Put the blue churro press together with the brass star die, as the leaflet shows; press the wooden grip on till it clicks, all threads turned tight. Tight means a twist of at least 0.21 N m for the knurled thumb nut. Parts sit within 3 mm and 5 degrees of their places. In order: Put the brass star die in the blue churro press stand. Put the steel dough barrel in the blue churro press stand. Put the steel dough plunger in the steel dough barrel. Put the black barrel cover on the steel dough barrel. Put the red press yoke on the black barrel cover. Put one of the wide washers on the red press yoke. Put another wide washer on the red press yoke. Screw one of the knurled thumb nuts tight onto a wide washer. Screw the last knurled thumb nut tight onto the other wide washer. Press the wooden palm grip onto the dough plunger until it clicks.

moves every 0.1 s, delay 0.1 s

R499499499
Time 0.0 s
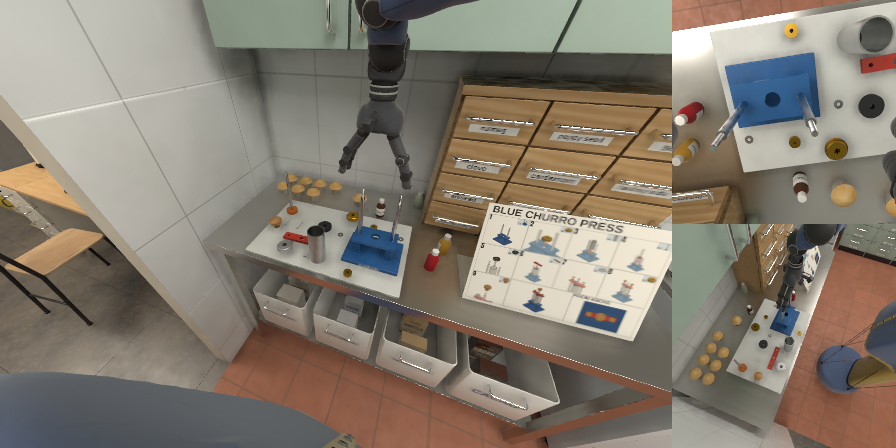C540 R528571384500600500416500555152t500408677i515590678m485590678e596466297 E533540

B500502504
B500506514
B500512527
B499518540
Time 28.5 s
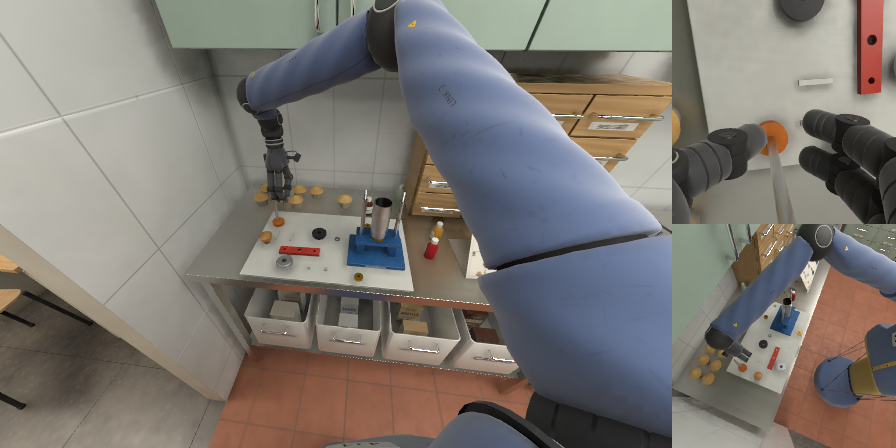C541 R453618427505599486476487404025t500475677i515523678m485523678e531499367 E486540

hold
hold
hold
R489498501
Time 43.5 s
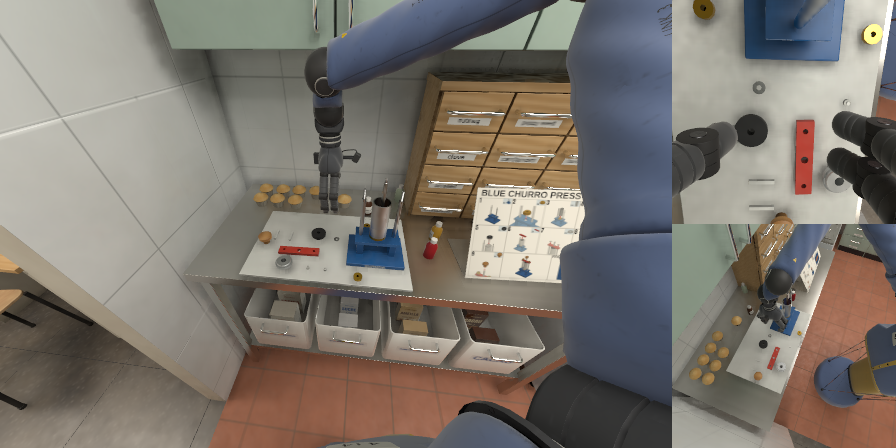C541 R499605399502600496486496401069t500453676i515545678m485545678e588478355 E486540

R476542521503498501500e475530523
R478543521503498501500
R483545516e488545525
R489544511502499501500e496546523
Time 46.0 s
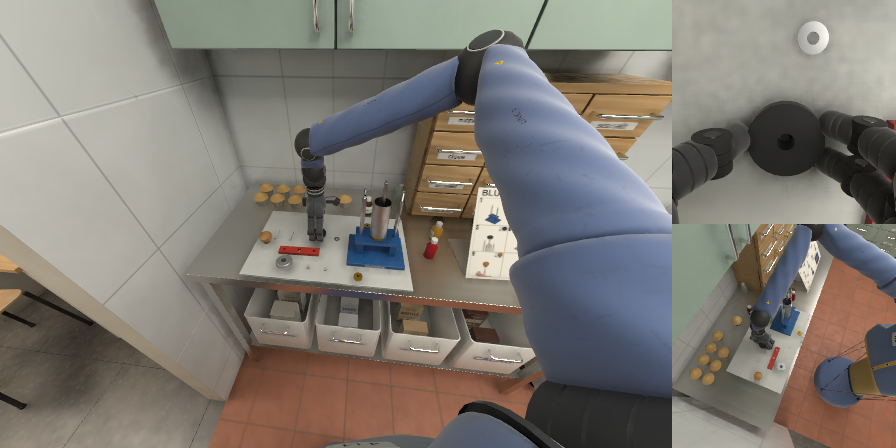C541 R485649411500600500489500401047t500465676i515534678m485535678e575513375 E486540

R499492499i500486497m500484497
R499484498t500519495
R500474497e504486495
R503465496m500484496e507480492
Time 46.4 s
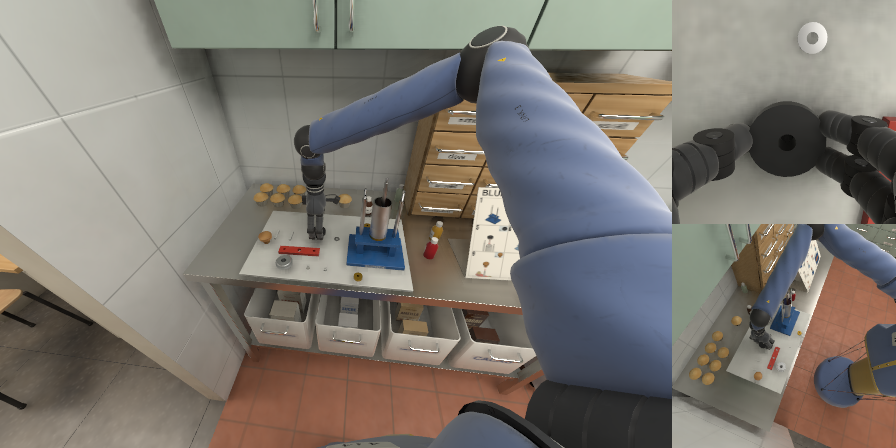C541 R485645411500600500490500401046t500466676i515534678m485535678e576509374 E486540

R508456493e513476489
R512451488e519474486
R516450486e522475485
R518452484e524475483
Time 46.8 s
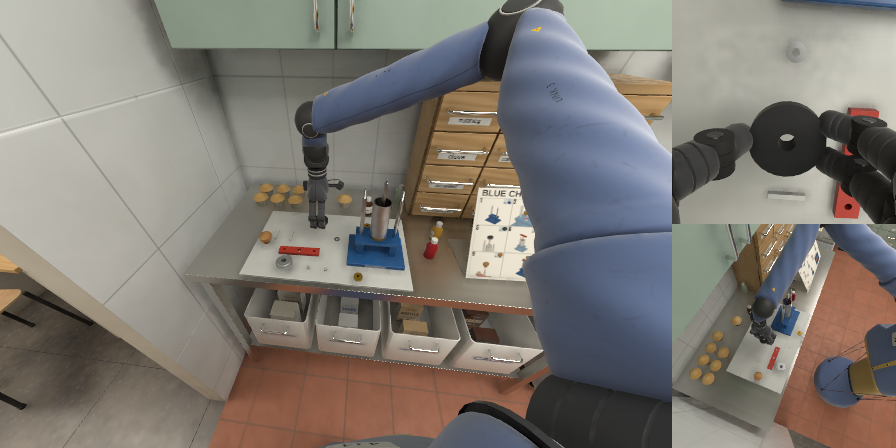C541 R490626408500600501490501401046t500466676i515534678m485535678e585497367 E486540

R520453484e525475482
R520453484e524476481
R520453484e523477480
R521455485e523480480
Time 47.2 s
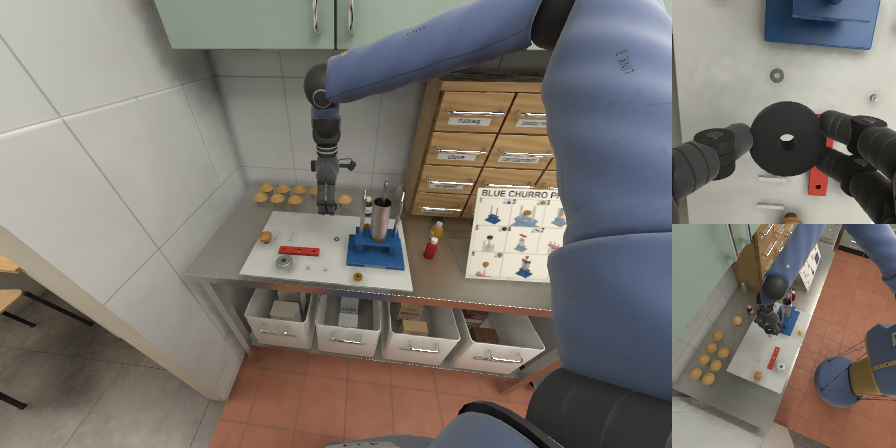C541 R499605401500600501490501401046t500466676i515534678m485535678e596486358 E486540

R522456486e524482480
R524456487499500500500e524483479
R527457489e525483477
R530459489
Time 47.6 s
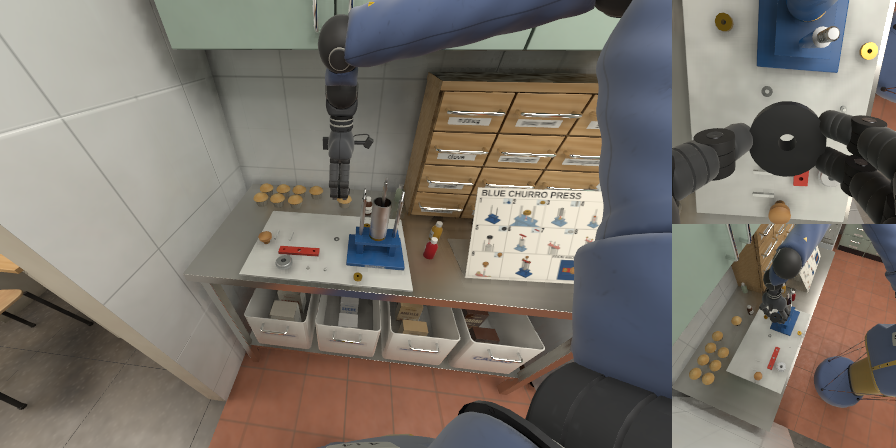C541 R510586396499600501490501401046t500466676i515534678m485535678e608477348 E486540

R532463489
R534467490
R538472490
R540478490e530496476
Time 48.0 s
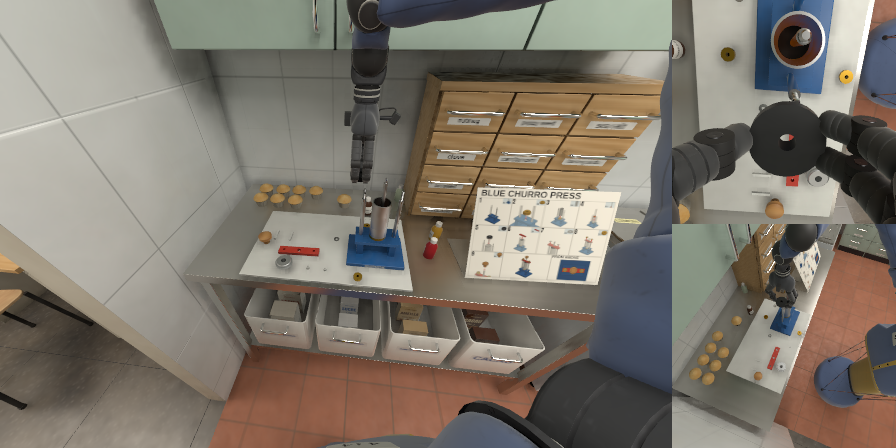C541 R525571392499600501490501401046t500466676i515534678m485535678e622474337 E486540

R535488491e522493477
R525498493e514492481
R512507496e506497493
R502512498e503504502
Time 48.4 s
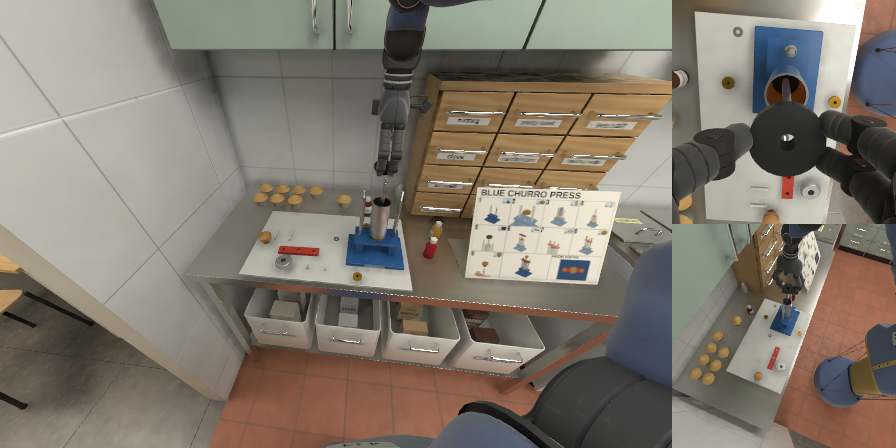C541 R538568389499600500490500401046t500466676i515534678m485535678e629471329 E486540

R499509499
hold
R500498498
hold
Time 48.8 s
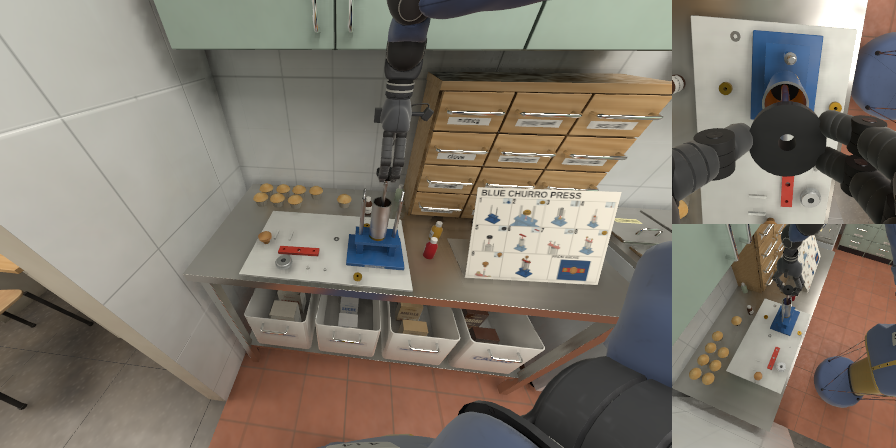C541 R538571389500600500490500401046t500466676i515534678m485535678e630472329 E486540

hold
hold
hold
hold
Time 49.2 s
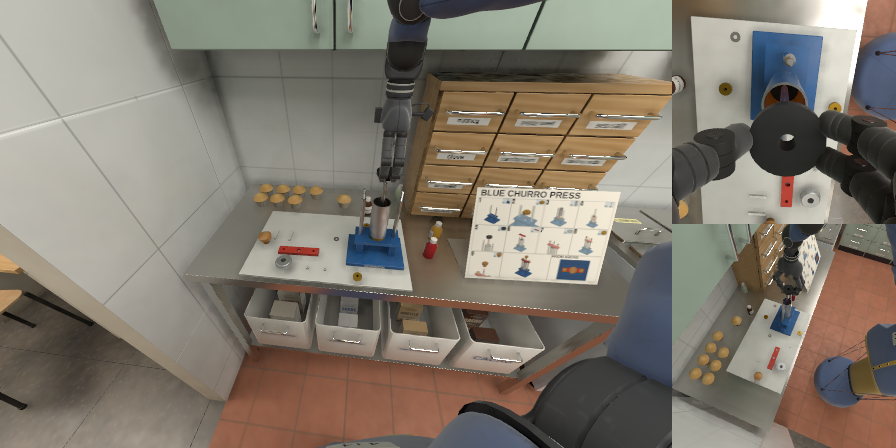C541 R538571389500600500490500401046t500466676i515534678m485535678e629472330 E486540

R499502499
R500505499
R500508499
R499509499
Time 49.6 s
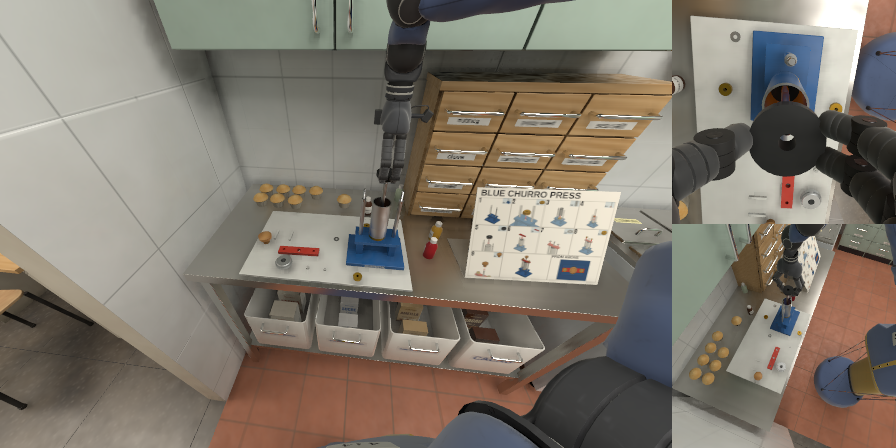C541 R539573389500600500490500401046t500466676i515534678m485535678e630473330 E486540

R499509498
R499510498
R499516498
R499522498e502511508
